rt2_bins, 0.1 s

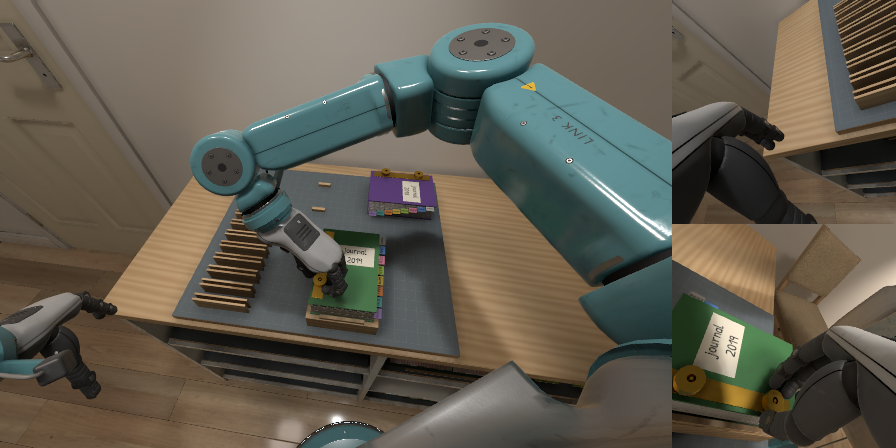R 379 -88 120, 0 0 -100, -83 -56 0, 23, tips 15 28 124, 24 66 126, 6 66 125. L 411 237 102, -8 0 -100, -100 0 8, 96, tips 15 12 123, 21 -106 124, 4 -106 125. Base. Head -23 50. Camera 176 -30 508, 59 -25 -77, -39 -92 0

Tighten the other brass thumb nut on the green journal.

0 128 128 128 128 128 128 193 128 128 128 128 128 128 128 128 128 128 128 128 128 128 128 0 128 128 128 128 128 128 128 128 128 128 128 128 128 128
